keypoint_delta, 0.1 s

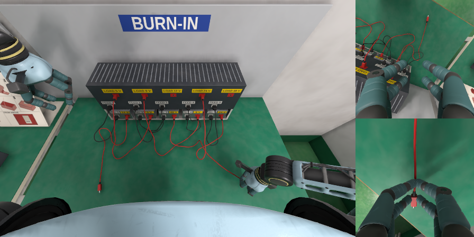R 293 631 89, 0 100 0, 59 0 80, 0, tips 18 -2 129, 19 7 131, -19 9 131, -19 -12 131. L -349 302 266, 0 100 0, -91 0 -42, 28, tips 18 22 131, 19 -22 131, -19 -22 131, -19 22 131. Base. Head 0 57. Camera 685, 0 84 55, 100 0 0

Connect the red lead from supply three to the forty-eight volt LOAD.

R496479521503501498497501501t501538464i500451437m500450437r500551440 L500500500496500498504500502i500500500m500500500r500500500 B500500500
